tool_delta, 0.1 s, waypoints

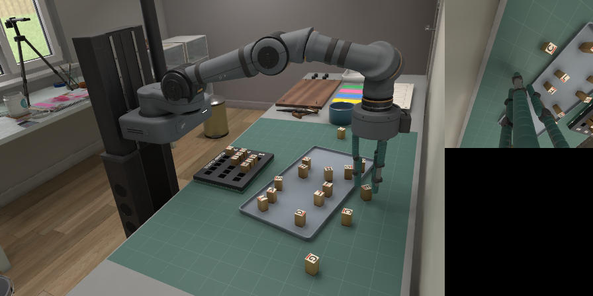R 314 487 712, 0 100 -1, -78 -1 -62, 37. Base. Camera 546, -5 44 90, 99 11 0

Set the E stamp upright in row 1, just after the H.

R500499526500500498500 B500500500
